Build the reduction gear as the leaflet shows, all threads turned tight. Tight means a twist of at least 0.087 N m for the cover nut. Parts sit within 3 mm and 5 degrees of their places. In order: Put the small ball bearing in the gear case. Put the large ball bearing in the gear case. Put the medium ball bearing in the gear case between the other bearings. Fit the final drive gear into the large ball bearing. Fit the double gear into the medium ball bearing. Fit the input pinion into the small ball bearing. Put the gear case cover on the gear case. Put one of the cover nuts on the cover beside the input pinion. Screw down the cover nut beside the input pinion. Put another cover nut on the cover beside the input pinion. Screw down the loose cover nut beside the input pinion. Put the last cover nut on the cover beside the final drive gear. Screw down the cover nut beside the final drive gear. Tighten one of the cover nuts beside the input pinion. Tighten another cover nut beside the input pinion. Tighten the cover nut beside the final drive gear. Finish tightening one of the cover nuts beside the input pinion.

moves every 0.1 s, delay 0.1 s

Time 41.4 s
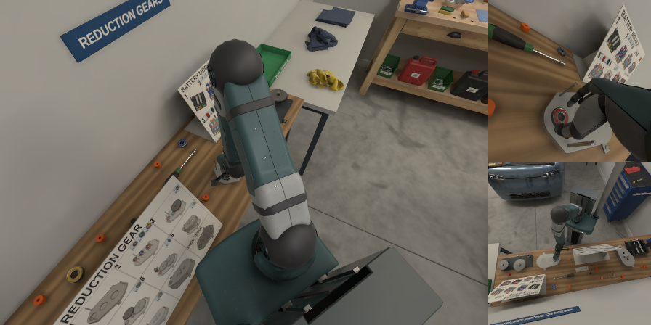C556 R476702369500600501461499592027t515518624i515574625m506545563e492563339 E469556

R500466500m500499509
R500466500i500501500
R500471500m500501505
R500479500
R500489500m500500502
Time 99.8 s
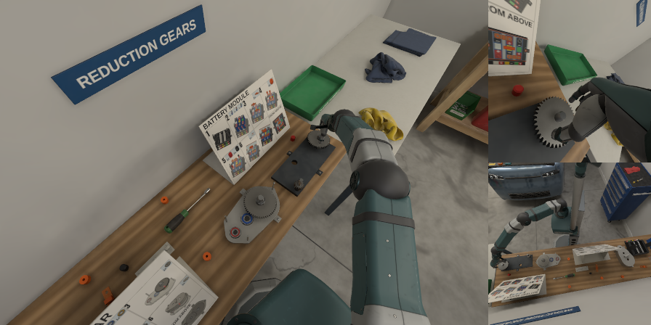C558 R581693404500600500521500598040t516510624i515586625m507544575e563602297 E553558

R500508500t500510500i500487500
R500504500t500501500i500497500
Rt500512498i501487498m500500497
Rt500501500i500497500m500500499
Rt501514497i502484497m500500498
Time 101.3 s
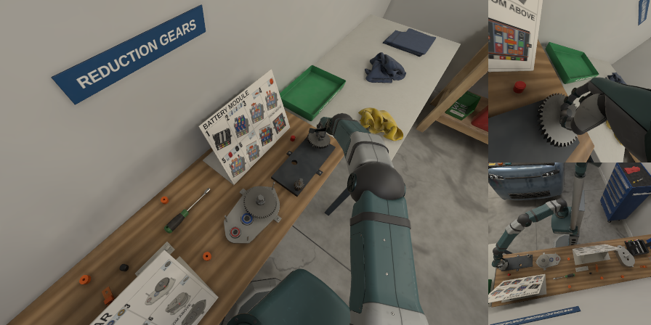C558 R581696404500600500521500598000t512535623i523557623m507544571e563605297 E553558

Rt510527488i501478489m500500497
Rt507520491i502484492m500500497
Rm500500497
Rt505489505i498510506m499500507
Ri498509505
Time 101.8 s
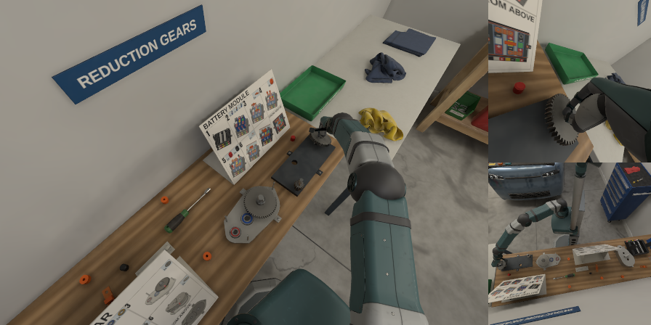C558 R581696404500600501521500598000t510544620i518548620m507544566e563605297 E553558

Ri498507504
Rt505494502i499503503
hold
Rt504495501i498511503
Rt505483501i497530502
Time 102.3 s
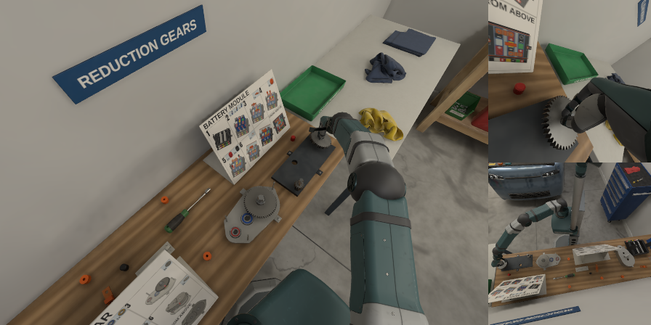C558 R581695404500600500521500598000t512535624i518547624m506544575e563604298 E553558

R501503499t506480500i497534500
Rt505480500i498532497
R500499500t500494500i499512498
R500498500t498502500i500497501
R500498500i500491502
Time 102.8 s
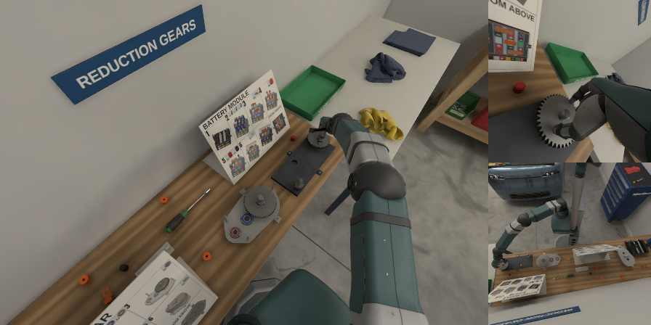C558 R581696404500600500521500598034t517515624i515583623m506544575e563604297 E553558

Rt499504500
hold
Ri500498500
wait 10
R500501499t500502500i500498500
R500502499t501513498i502488498m501500498
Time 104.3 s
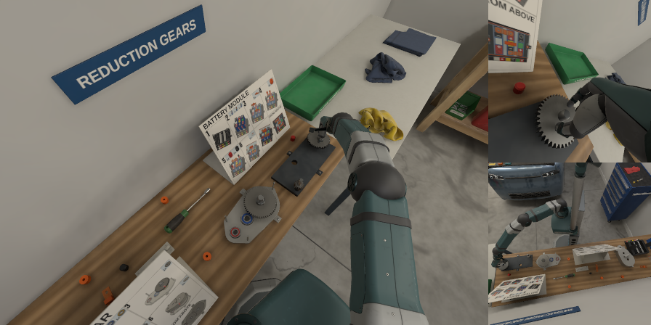C558 R581696404500600500521500598024t515520624i515574625m506544574e563604297 E553558

Rt500505500i501496500m500500499
Rt501516496i502484496m500500498
Rt499495501i499504501m500500501
hold
Rt499491502
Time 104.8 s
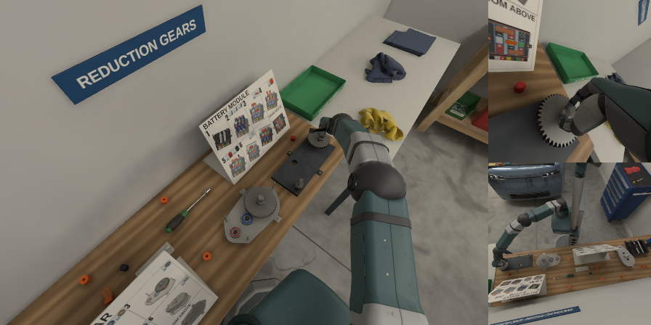C558 R581696404500600500521500598011t516529623i516565624m506543573e563604297 E553558

Rt500496501
Rt500499500
hold
Rt500507500i499496500
Rt500506500
Ri500496500
Rt500505500i500496500
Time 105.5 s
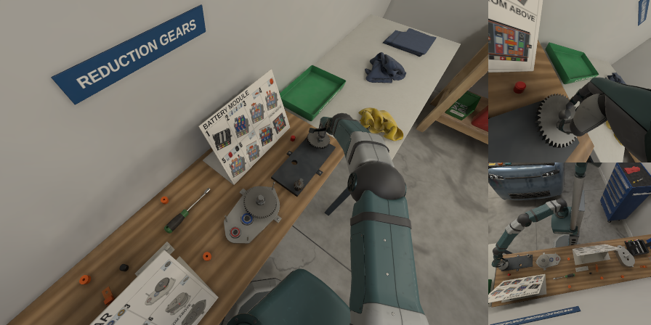C558 R581696404500600500521500598014t515527625i515568625m506543574e563604297 E553558

Rt500504500i500496500
Rt500504500i500496500
Rt500499500i500495500
Ri501495500
Rt500502499i500499500
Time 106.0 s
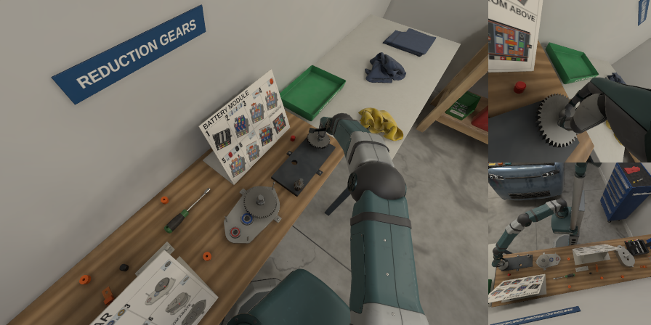C558 R581696404500600500521500598009t515530625i515563626m506543574e563604297 E553558

Rt501516495i502489496m500500499
Rt503528490i504477490m500500497
Rt504535485i506468484
Rm500500497
Rm500500497
Rm500500497
Rm500500497
hold
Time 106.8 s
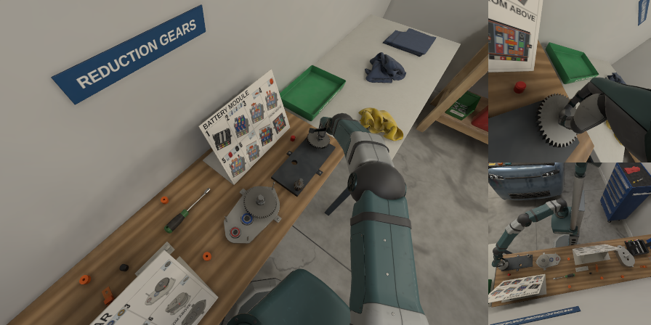C558 R581696404500600500521500598005t515533624i516561625m506544569e563604297 E553558

Rm500500497
R500498500
R500496500
R500494500m500500497
R500492500
R499491500
